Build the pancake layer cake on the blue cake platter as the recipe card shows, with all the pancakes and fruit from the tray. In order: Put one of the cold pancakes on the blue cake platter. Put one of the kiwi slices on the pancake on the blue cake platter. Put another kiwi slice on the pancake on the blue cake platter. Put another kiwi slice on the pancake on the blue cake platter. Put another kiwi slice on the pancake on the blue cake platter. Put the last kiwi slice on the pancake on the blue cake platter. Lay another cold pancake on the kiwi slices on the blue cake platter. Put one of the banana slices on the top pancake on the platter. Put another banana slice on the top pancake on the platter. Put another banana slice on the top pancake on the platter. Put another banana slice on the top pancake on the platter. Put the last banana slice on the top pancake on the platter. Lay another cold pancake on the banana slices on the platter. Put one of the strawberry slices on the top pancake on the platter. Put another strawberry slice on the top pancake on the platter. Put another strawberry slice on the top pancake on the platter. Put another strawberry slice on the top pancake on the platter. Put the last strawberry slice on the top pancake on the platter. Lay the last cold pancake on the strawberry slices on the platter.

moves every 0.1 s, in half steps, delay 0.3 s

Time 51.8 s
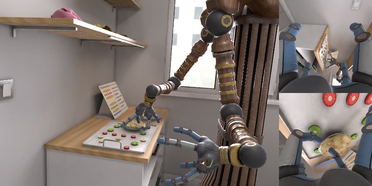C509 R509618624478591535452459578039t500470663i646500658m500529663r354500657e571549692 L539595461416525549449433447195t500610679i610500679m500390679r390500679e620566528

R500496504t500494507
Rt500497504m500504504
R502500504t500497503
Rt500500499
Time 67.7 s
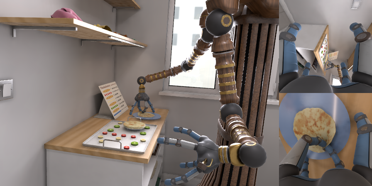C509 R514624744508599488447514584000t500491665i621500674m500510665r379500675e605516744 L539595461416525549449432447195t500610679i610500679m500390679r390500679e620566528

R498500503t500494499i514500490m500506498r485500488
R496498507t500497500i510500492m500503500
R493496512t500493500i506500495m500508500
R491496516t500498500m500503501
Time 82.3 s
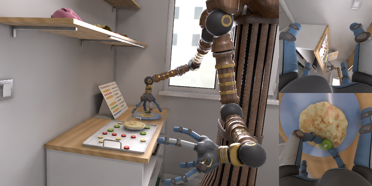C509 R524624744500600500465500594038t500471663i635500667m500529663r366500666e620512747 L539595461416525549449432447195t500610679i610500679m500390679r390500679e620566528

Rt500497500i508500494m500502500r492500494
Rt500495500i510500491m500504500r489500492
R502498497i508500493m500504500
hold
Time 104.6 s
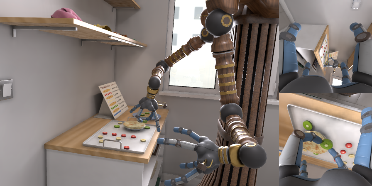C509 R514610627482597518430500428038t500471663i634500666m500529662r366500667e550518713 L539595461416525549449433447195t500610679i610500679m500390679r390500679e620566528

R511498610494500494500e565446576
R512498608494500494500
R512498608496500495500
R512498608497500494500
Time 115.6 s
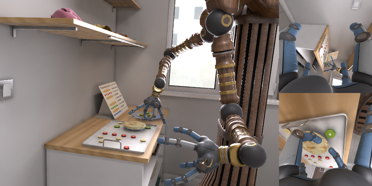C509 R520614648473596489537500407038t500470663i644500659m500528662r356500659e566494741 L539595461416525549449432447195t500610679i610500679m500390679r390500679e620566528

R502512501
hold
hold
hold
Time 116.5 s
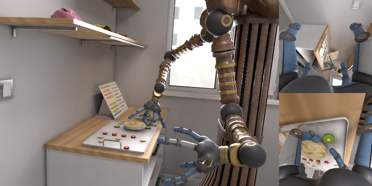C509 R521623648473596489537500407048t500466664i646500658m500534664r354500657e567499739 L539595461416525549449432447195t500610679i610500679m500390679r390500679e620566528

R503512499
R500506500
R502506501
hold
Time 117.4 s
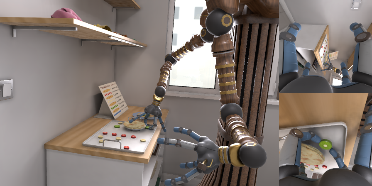C509 R522629648473596489538500407047t500466663i646500658m500534663r354500657e568504737 L539595461416525549449432447195t500610679i610500679m500390679r390500679e620566528

Rt500502500
Rm501498499r501500501
Ri497500502r505500504
Ri496500504r506500505
Ri496500503r506500505
Ri499500501r505500504
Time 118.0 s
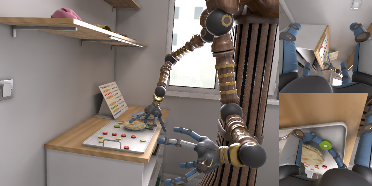C509 R522629648473596489537500407039t500470662i645500658m499529662r355500658e568504737 L539595461416525549449432447195t500610679i610500679m500390679r390500679e620566528

Ri499500501r505500504
R502502501i497500502r505500504
R502498501i499500501
R502492501
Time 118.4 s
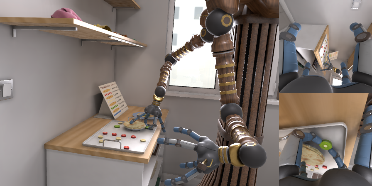C509 R522629648473596489537500407039t500471662i641500662m499529662r362500663e568504737 L539595461416525549449432447195t500610679i610500679m500390679r390500679e620566528

R500484500i498500501
R500476500i499500500
R503468499
R503460499i497500502
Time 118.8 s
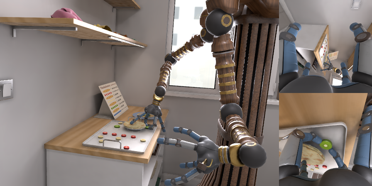C509 R522629648473596489537500407039t500471663i640500663m500529662r365500667e568503738 L539595461416525549449432447195t500610679i610500679m500390679r390500679e620566528

R503454499
R503456499
R501464498
R501474498
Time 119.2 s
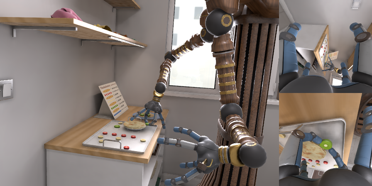C509 R522621648473596489537500407039t500471663i636500665m500529662r366500667e568499739 L539595461416525549449432447195t500610679i610500679m500390679r390500679e620566528

R500484500
R500492500
R503496499
R503498499
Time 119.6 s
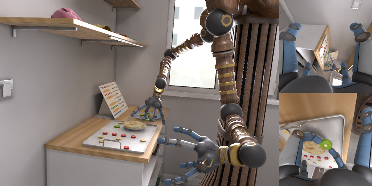C509 R522614648473596489537500407039t500471663i634500667m500529662r366500667e567494741 L539595461416525549449432447195t500610679i610500679m500390679r390500679e620566528

hold
hold
R503500511501510498500
R503500523501520498500
R505500535502528497500
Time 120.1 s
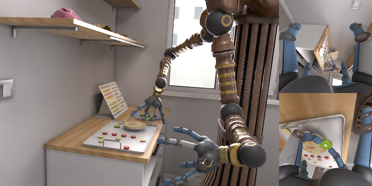C509 R522613648473596489537500407039t500471663i634500667m500529662r366500667e567493741 L539595461416525549449432447195t500610679i610500679m500390679r390500679e620566528

R506502545502534497500
R507502552500536496500
R508502558501536494500
R508502562501536494500
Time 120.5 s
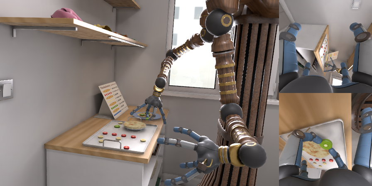C509 R523614654474596494522500402039t500471663i634500667m500529662r366500667e571495743 L539595461416525549449432447195t500610679i610500679m500390679r390500679e620566528

R508504562500536496500
R506502561500536496500
R506502561500536496500
R506502561499536495500
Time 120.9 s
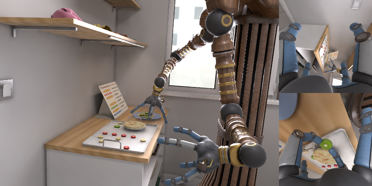C509 R524614665477597500497500400039t500471663i634500667m500529662r366500667e581497747 L539595461416525549449432447195t500610679i610500679m500390679r390500679e620566528

R507504560499536495500
R506502561500536496500e533498510
R506502561499536495500e533496510
R506502561499536495500e536498509
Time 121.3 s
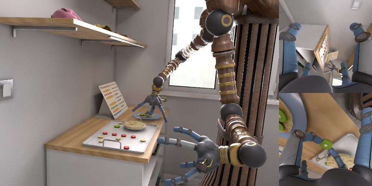C509 R526615681482598506467499406039t500471663i634500667m500529662r366500667e592497750 L539595461416525549449432447195t500610679i610500679m500390679r390500679e620566528

R506502561499536495500e537500507
R506502561498536496500e537500507
R508502562498536496500
R508502562498536496500
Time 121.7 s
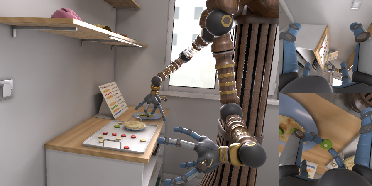C509 R527616695488599508442500418039t500471663i634500667m500529662r366500667e600497752 L539595461416525549449432447195t500610679i610500679m500390679r390500679e620566528

R506502561497536498500
R507502560497536498500
R506500561495536497500
R506502561495536497500
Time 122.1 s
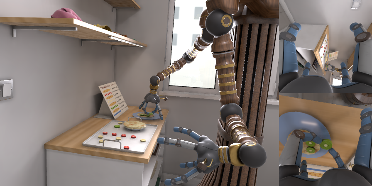C509 R529617709494599508422500437039t500471663i634500667m500529662r366500667e608497754 L539595461416525549449432447195t500610679i610500679m500390679r390500679e620566528

R506502561497536498500
R509504561497536498500e523502500
R506504559496536500500
R504510546496536500500
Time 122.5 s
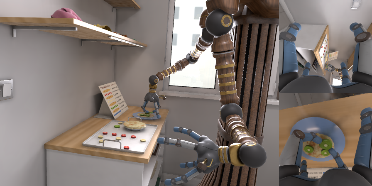C509 R530618722498600505408500461039t500471663i634500667m500529662r366500667e616498754 L539595461416525549449432447195t500610679i610500679m500390679r390500679e620566528

R505516528496534500500
R504516514497528501500
R502512504498522499500
R501512498500512500500
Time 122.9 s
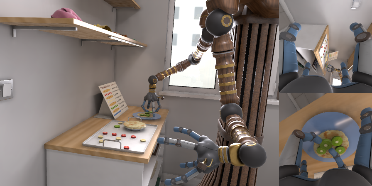C509 R531620733499600502401500485039t500471663i634500667m500529662r366500667e621500753 L539595461416525549449432447195t500610679i610500679m500390679r390500679e620566528

R500512496
R501510498
R501508498500500500500
Rt500500499i503500498m500499500r497500498
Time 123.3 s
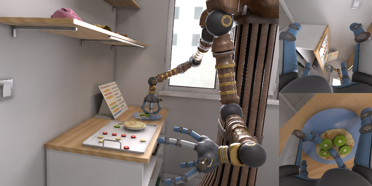C509 R532624735500600500400500502038t500471663i634500667m500529662r366500667e622505751 L539595461416525549449432447195t500610679i610500679m500390679r390500679e620566528

R501500498t500497500i508500494m500503500r492500494
Rt500496501i511500491m500504501r489500491
Rt500496501i509500492m500505501
Rt500498500
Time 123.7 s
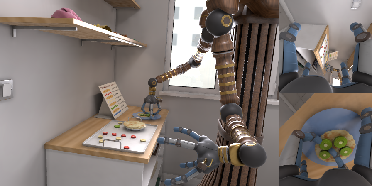C509 R532625735500600500400500502039t500471663i635500666m500529662r364500666e622506750 L539595461416525549449432447195t500610679i610500679m500390679r390500679e620566528

Rm500501500
hold
hold
hold
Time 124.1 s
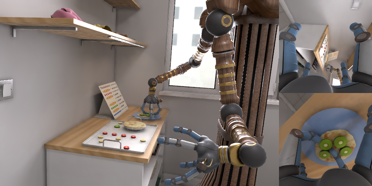C509 R532625735500600500400500502048t500466663i645500657m500534663r354500658e622506750 L539595461416525549449432447195t500610679i610500679m500390679r390500679e620566528

R502498497
hold
R502498497
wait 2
R501488498
R501474498
R499454497e505472512
R497440494t500499501m500501501e503466515
R484430479503502499500e489468515
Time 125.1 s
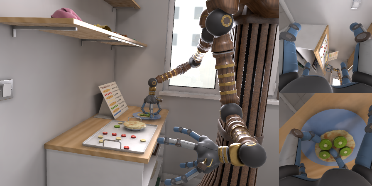C509 R532625734500600500400500502048t500466663i646500657m500534663r354500658e622506750 L539595461416525549449432447195t500610679i610500679m500390679r390500679e620566528

R466428462504502500500e468474512
R447448444507502500500
R436476431510502499500
R428492424512502500500
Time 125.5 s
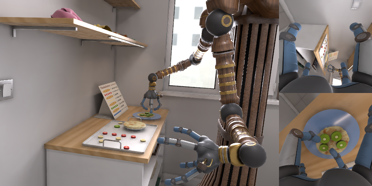C509 R530613733500600501400500502049t500466664i646500657m500534664r354500658e622499753 L540595461416525549449432447195t500610679i610500679m500390679r390500679e620566528

R430496425512502500500
R430498425512502500500e397518471
R432498426512502500500e394516465
R430498425512502500500e397516459
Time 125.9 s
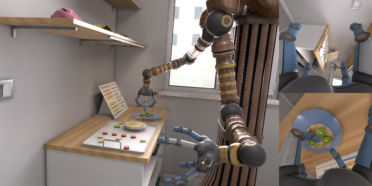C509 R519606722500600507400500504049t500466664i646500657m500535664r354500658e607500752 L539595461416525549449432447195t500610679i610500679m500390679r390500679e620566528

R430498425512502500500e398516453
R430498425512500500500e399514447
R432500426511500501500e402512442
R436504431511502501500e409512437
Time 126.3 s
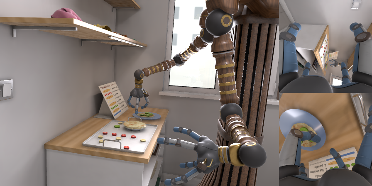C509 R503606706501599515400500506049t500466664i646500657m500535664r354500658e584504745 L539595461416525549449432447195t500610679i610500679m500390679r390500679e620566528

R441510438512502500500e418512435
R457520455512502500500e434512442
R476528470511502501500
R491522488511500501500
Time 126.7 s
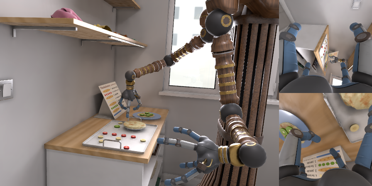C509 R487606691502597524400500507049t500466664i646500657m500535664r354500658e563507732 L539595461416525549449432447195t500610679i610500679m500390679r390500679e620566528

R499512497508500502500
hold
hold
hold
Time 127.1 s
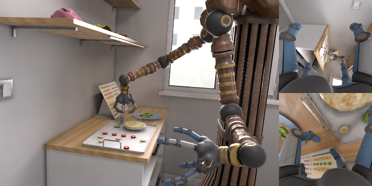C509 R478611682504595532400501509049t500466664i646500657m500535664r354500658e552510722 L539595461416525549449433447195t500610679i610500679m500390679r390500679e620566528

hold
hold
R501500503
hold
hold
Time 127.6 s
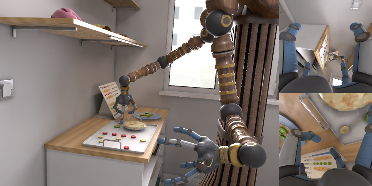C509 R478612682503594534400500509049t500466664i646500657m500535664r354500658e551510721 L539595461416525549449432447195t500610679i610500679m500390679r390500679e620566528

hold
R504510500
R504522500
R504524500
R503516499
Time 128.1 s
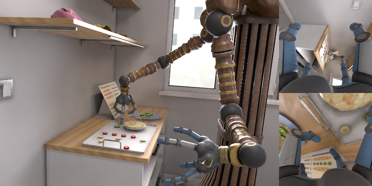C509 R478612682503594534400500509049t500466664i646500657m500535664r354500658e551510721 L539595461416525549449432447195t500610679i610500679m500390679r390500679e620566528

R503510499
R500504500
R497500498
R492498498
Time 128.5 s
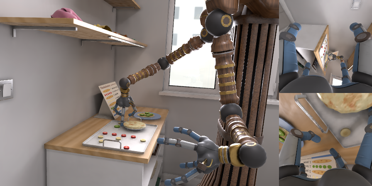C509 R479617683503594534400500509049t500466664i646500657m500535664r354500658e552512720 L539595461416525549449432447195t500610679i610500679m500390679r390500679e620566528

R488500498
R483498497
R485498498
R491498500
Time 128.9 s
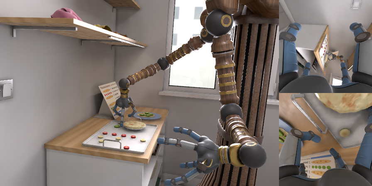C509 R478618682503594534400500509049t500466664i646500657m500535664r354500658e551513719 L539595461416525549449432447195t500610679i610500679m500390679r390500679e620566528

R500492500e494492499
R506484501e497488505
hold
hold
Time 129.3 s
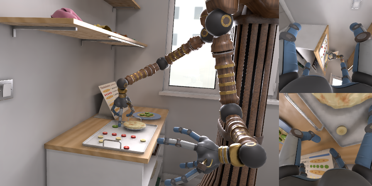C509 R474618682503594534400500509049t500466664i646500657m500535664r354500658e549513717 L539595461416525549449433447195t500610679i610500679m500390679r390500679e620566528

R503498499
hold
hold
R502490501496492500500
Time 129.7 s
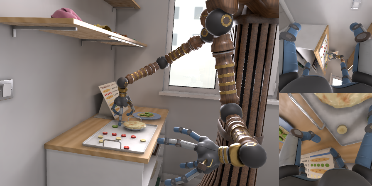C509 R475616682503594534400500509049t500466664i646500657m500535664r354500658e549511718 L539595461416525549449432447195t500610679i610500679m500390679r390500679e620566528

R502480501493484500500
R503466499488476500500
R500456491487472499500
R493450475485470498500
R487454454485468498500e490472510
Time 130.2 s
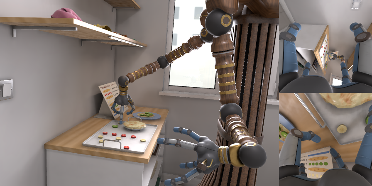C509 R475613682500595531400500501049t500466664i646500657m500535664r354500658e551510720 L539595461416525549449433447195t500610679i610500679m500390679r390500679e620566528

R484468440486470497500e478480494
R479482433487470495500e472492480
R479492428485470494500e470498471
R478498430485470494500e469500469
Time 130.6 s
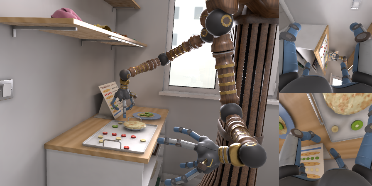C509 R472603674495598520403500477049t500466664i646500657m500535664r354500658e552504726 L539595461416525549449432447195t500610679i610500679m500390679r390500679e620566528

R478506430485470494500e470506464
R480514434487470495500e470510460
R484532443489474496500e475516458
R487550454491480495500
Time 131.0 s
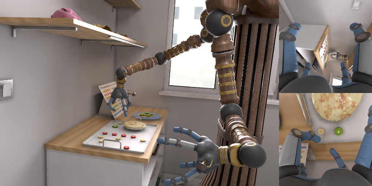C509 R467602659497600508410501455049t500466664i646500657m500535664r354500658e545503720 L539595461416525549449432447195t500610679i610500679m500390679r390500679e620566528

R494560471
R498560487
R501550498499500502500
R503536502
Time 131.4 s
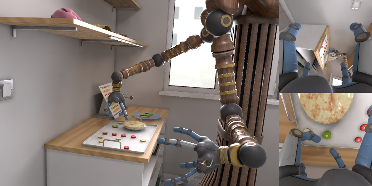C509 R464611646501600501420501440049t500466664i646500657m500535664r354500658e539506711 L539595461416525549449433447195t500610679i610500679m500390679r390500679e620566528

R503520502
R502510501
hold
hold
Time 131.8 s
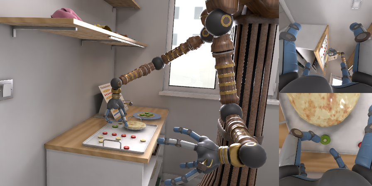C509 R463621646501600500420501440049t500466664i646500657m500535664r354500658e539512705 L539595461416525549449432447195t500610679i610500679m500390679r390500679e620566528

hold
R503512502e498500496
R505526503e498504492
R504528500e501510489
R503524499
